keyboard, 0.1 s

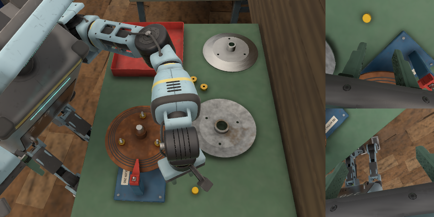R -329 527 143, 0 100 0, -49 0 -87, 110. L 13 725 245, 1 100 -1, -91 1 -42, 42. Base. Camera 882, -5 84 55, 100 6 0

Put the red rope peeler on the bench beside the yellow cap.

L> a26 r6 e5
